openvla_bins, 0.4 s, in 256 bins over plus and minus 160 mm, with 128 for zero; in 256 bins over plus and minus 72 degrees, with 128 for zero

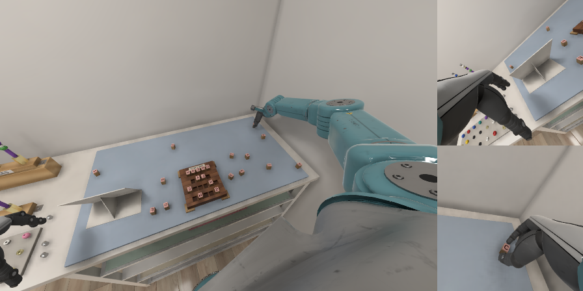R 209 -126 858, -26 63 73, 25 -68 69, 15, tips 15 25 124, 16 68 125, 6 43 75. L -421 225 329, 0 71 70, 40 65 -65, 96, tips 15 12 123, 21 -106 124, 4 -106 125. Base. Head -35 45. Camera 552, 0 -71 -71

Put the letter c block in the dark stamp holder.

128 128 128 128 128 128 19 128 132 128 128 124 128 128 128 128 128 128 128 128 128 128 255 128 128 128 128 128 128 128 128 128 128 128 128 128 128
